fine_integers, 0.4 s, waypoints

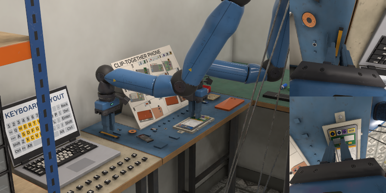R 361 -5 29, 0 0 -100, -100 0 0, 19. L 554 333 39, 0 0 -100, 1 100 0, 17. Base. Camera -528 1428 706, 60 -73 -33, -78 -62 -3
36124,-533,2878,22176,-22184,-8,1910,55414,33253,3861,127,31413,-9,1744,0,0,0

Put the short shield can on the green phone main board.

36136,-534,2692,22148,-22207,-6,1522,55392,33267,3873,126,31412,-14,1744,-11,5,0
